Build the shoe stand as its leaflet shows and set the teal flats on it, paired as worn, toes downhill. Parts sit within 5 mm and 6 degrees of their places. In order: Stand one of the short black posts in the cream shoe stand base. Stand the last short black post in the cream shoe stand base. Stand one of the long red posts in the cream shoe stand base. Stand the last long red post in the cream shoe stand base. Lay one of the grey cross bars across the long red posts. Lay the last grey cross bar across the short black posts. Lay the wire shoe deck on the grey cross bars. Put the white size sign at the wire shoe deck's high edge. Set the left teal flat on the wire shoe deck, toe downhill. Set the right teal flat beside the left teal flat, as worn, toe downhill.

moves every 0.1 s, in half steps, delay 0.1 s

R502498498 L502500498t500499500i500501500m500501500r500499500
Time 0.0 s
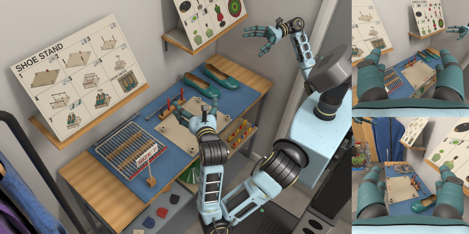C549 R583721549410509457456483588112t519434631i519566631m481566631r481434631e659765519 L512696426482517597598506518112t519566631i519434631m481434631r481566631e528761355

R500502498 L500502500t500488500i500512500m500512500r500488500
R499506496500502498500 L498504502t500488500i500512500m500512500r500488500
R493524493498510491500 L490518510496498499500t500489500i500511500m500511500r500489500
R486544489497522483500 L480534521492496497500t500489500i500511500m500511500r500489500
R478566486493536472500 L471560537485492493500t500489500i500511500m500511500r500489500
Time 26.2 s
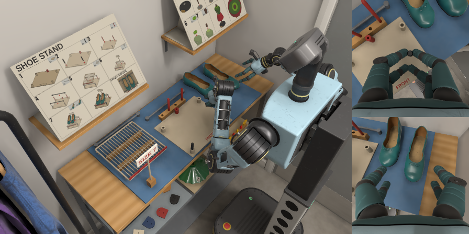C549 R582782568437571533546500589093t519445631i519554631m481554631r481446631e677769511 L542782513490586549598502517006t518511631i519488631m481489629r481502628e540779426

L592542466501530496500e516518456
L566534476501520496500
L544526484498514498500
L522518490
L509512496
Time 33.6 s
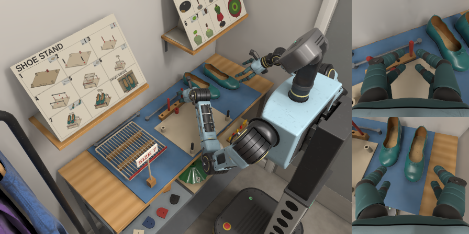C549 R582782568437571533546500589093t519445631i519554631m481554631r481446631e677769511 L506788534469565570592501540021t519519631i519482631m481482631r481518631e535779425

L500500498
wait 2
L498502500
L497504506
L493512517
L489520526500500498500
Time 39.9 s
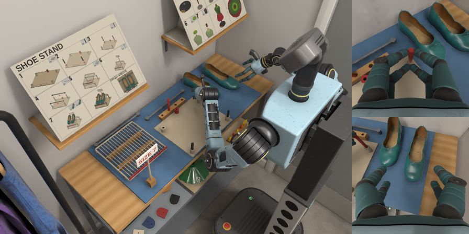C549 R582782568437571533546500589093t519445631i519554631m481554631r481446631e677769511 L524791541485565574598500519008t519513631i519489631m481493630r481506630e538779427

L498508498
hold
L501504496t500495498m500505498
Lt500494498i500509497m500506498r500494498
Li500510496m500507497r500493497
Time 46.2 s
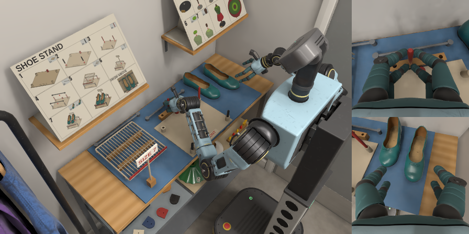C549 R582782568437571533546500589093t519445631i519554631m481554631r481446631e677769511 L486794524456564563582500558009t519513632i519487632m481491631r481507631e533780419

Lt500496499i500505499m500502499r500497499
Lt500492498i500510497m500507497r500493496
Lt500490496i500513495m500510494r500489493
Li500513494
L500498498i500514494m500510495r500489495
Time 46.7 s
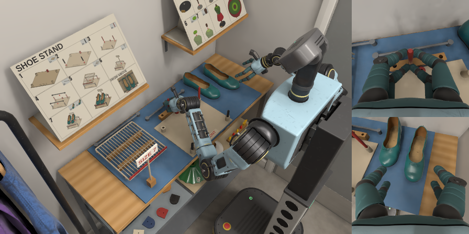C549 R582782568437571533546500589093t519445631i519554631m481554631r481446631e677769511 L486794524456564563582500558006t519511631i519488631m481493631r481505631e533780419

L500492498t500492497i500515494r500489495
L500484498m500510495
L500466498e489492506
L501452496e486490508
L500456490e487494502
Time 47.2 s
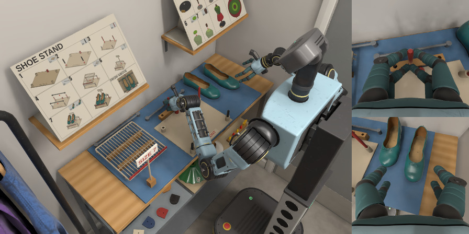C549 R582782568437571533546500589093t519445631i519554631m481554631r481446631e677769511 L486791524456564563582500558006t519511631i519489631m481493630r481505630e533779420

L498472479502500502500e494500489
L489486449503498507500e498510457
L482488419504498511500t500491496i500515493m500512494r500488494e500516425
L478486390e498516402
L476482378501500504500t500491497m500511495e495510395
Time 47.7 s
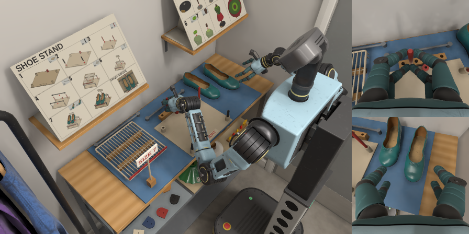C549 R582782568437571533546500589093t519445631i519554631m481554631r481446631e677769511 L484786515453561563581502558006t519511631i519489631m481493630r481505630e531780414

L479482382499502496500e491502407
L482486399496502491500e490496423
L489492427e492494446
L493498452497500495500
L497504473
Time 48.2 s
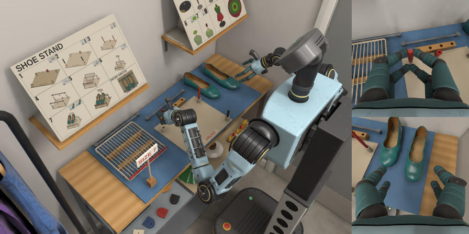C549 R582782568437571533546500589093t519445631i519554631m481554631r481446631e677769512 L480783494455563563582500558006t519511631i519489631m481493630r481505630e530781396

L498508487
L499506494
hold
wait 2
L500500498498500500500
L498504500496500501500
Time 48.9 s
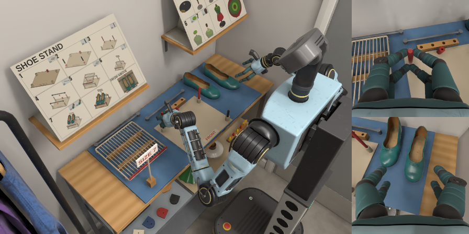C549 R582782568437571533546500589093t519445631i519554631m481554631r481446631e677769512 L480784492455564563582500558006t519511631i519489631m481493630r481505630e530781393

L498506502494500501500
L500510500
L502510498
L502512498
L502512498
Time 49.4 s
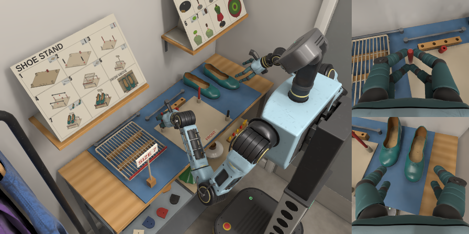C549 R582782568437571533546500589093t519445631i519554631m481554631r481446631e677769512 L480786492455565561582502558006t519511631i519489631m481493630r481505630e530781394

L500512498
L500512498
L500512498
L500512498
L500512498
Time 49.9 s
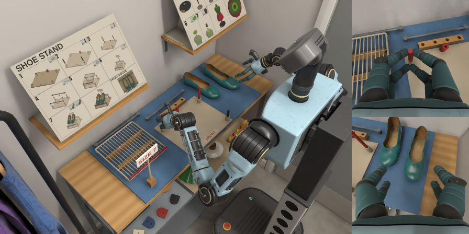C549 R582782568437571533546500589093t519445631i519554631m481554631r481446631e677769512 L480789492455566561582502558006t519511631i519489631m481493630r481505630e531781393

L500512498
L502512498
L503512496
L501512496
L501512496
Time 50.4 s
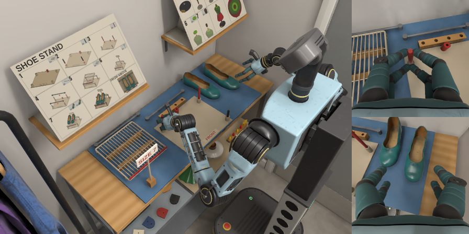C549 R582782568437571533546500589093t519445631i519554631m481554631r481446631e677769512 L480791493455565561582502558006t519511631i519489631m481493630r481505630e532781392

L500510498
hold
hold
hold
L500500498500500500500
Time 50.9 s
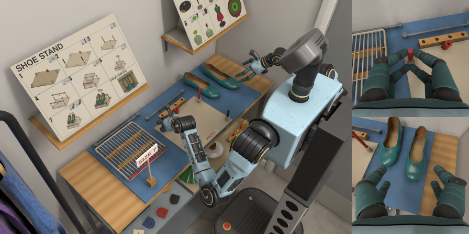C549 R582782568437571533546500589093t519445631i519554631m481554631r481446631e677769512 L480793492455565561582502558005t519511631i519489631m481493630r481505630e533781392

hold
hold
L500500498
L500498498
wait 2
Lm500510495r500489494
Li500514494r500490494
Lt500496499i500507498m500504498r500496498
Lt500501500i500499500m500498500r500502500
Lt500502500i500498500m500496500r500504500
L500500498t500504499i500496499m500494500r500506500
Lt500509499i500492499m500490500r500513500
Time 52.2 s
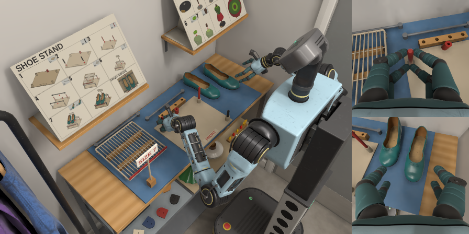C549 R582782568437571533546500589093t519445631i519554631m481554631r481446631e677769512 L480793492455565561582503558009t519513631i519487632m481491630r481507630e533781392

Lt500507500i500494500m500491501
Lt500503501i500496500r500508501
Li500499500
L503498496t500499500
L505498493
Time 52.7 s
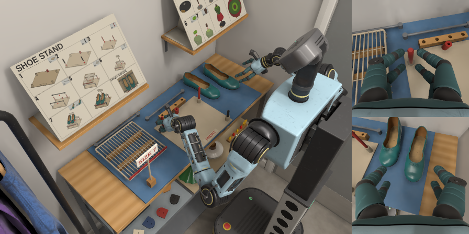C549 R582782568437571533546500589093t519445631i519554631m481554631r481446631e677769512 L480793492455565561582503558023t519520632i519481631m481481631r481519631e533781392

L511488484
L522474471
L524462472498500498500
L519458483497500495500t500501500i500499500m500499500
L514450511490498488500t500503500i500497500m500497500r500503500
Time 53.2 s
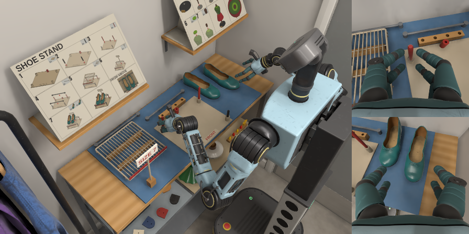C549 R582782568437571533546500589093t519445631i519554631m481554631r481446631e677769512 L482789489455565561582502558022t519519631i519481631m481481631r481520631e534781389

L515434539483496481500i500497500m500497500
L517422560480494478500
L522416569481496482500
L521426561486496489500
L518440548e470466584
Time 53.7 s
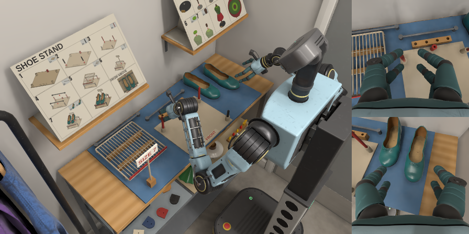C549 R582782568437571533547500589093t519445631i519554631m481554631r481446631e677769512 L486777497462576552580499560028t519522631i519478631m481478631r481522631e526779408

L512460533e480474551
L507476520
L502488509500500500500
hold
hold
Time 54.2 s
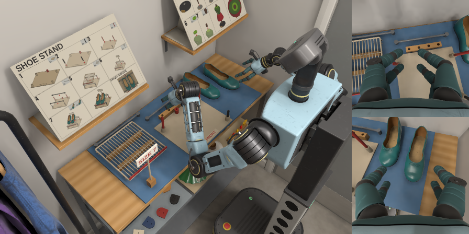C549 R582782568437571533546500589093t519445631i519554631m481554631r481446631e677769511 L488768504463579549579500561028t519522631i519478631m481478631r481522631e522774420

hold
B501499500
B509494500
B521485500
B532479500
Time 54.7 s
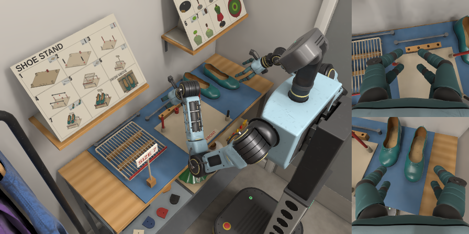C549 R582782569437570533546500589093t519445631i519554631m481554631r481446631e677769513 L488768505463579549579500561028t519522631i519478631m481478631r481522631e521773421

B533478500
B526483500
B512491500
hold
hold
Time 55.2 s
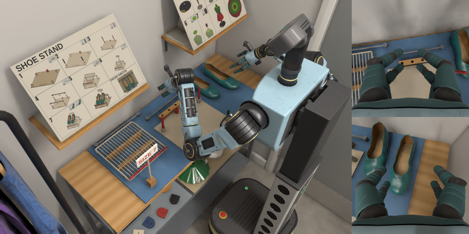C549 R577783588437571532546501589093t519445631i519554631m481554631r481446631e673769529 L484769524463579548579500561028t519522631i519478631m481478631r481522631e518774437

hold
hold
hold
hold
hold
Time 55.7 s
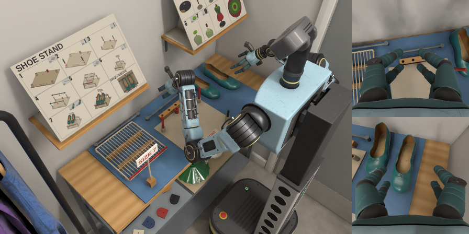C549 R578782585437571533546500589093t519445631i519554631m481554631r481446631e673769528 L484768521463579549579500561028t519522631i519478631m481478631r481522631e518773437

hold
hold
hold
hold
hold
